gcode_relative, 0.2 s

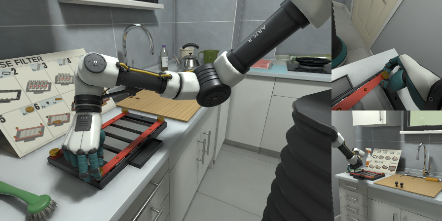R 477 -344 44, 1 -2 -100, 37 93 -1, 28, tips 15 26 125, 24 68 126, 6 68 125, -10 40 66, -22 39 59. Base. Camera 457 43 359, -35 -83 -43, -92 40 -2

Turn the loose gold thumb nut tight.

G91 G1 X0.5 Y0.0 Z0.7 A0.3 B-0.1 C15.1 S27.3
